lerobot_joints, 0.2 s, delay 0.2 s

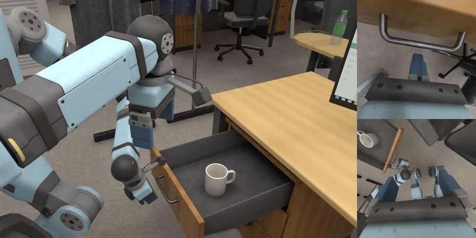R joints 95 9 -82 83 -86 99 -105, 588 48 977, 0 0 -100, 0 -100 0, 94. L joints 35 35 -71 107 20 -96 110, 487 206 568, 30 30 -91, 71 -71 0, 0. Torso joints 132. Camera 789 -377 1297, -28 79 -54, 94 34 0
{"right_j1.pos": 94.8, "right_j2.pos": 8.6, "right_j3.pos": -82.1, "right_j4.pos": 83.0, "right_j5.pos": -86.3, "right_j6.pos": 99.1, "right_j7.pos": -104.9, "right_grip.pos": 100, "left_j1.pos": 34.7, "left_j2.pos": 35.2, "left_j3.pos": -71.1, "left_j4.pos": 107.2, "left_j5.pos": 20.3, "left_j6.pos": -95.7, "left_j7.pos": 109.9, "left_grip.pos": 0, "t1.pos": 132.4}

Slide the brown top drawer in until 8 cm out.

{"right_j1.pos": 94.8, "right_j2.pos": 8.6, "right_j3.pos": -82.1, "right_j4.pos": 83.0, "right_j5.pos": -86.3, "right_j6.pos": 99.2, "right_j7.pos": -104.9, "right_grip.pos": 100, "left_j1.pos": 35.3, "left_j2.pos": 36.3, "left_j3.pos": -70.0, "left_j4.pos": 105.7, "left_j5.pos": 21.4, "left_j6.pos": -93.9, "left_j7.pos": 107.9, "left_grip.pos": 0, "t1.pos": 132.4}
